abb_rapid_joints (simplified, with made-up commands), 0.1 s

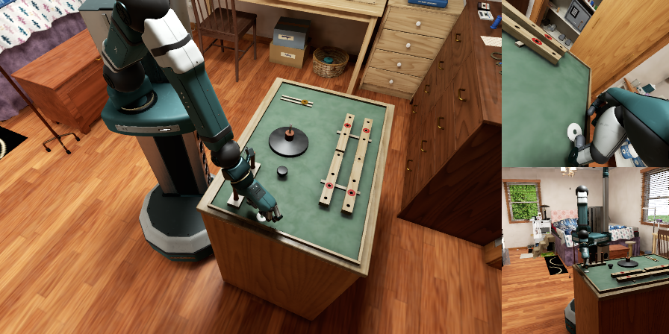R joints -50 37 117 -13 0, 397 425 33, 2 2 -100, 64 77 3, 27, tips 16 18 107, 16 76 108, 7 43 74. Torso joints 650. Base. Camera 781 401 767, -61 -2 -79, -2 100 -1
MoveAbsJ [-50.0,37.1,117.3,-13.3,-0.3], v10, fine, tool0;
g_MoveTo 27.3;
Set_thumb [15.9,17.6,106.7];
Set_index [16.4,76.4,107.8];
Set_middle [6.6,43.4,74.1];
Set_torso [649.8];
Set_base [0.0,0.0,0.0];

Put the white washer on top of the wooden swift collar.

MoveAbsJ [-49.8,37.3,117.4,-13.6,-0.6], v30, fine, tool0;
g_MoveTo 27.6;
Set_thumb [16.7,17.1,106.9];
Set_index [16.4,76.5,107.8];
Set_middle [6.6,43.4,74.2];
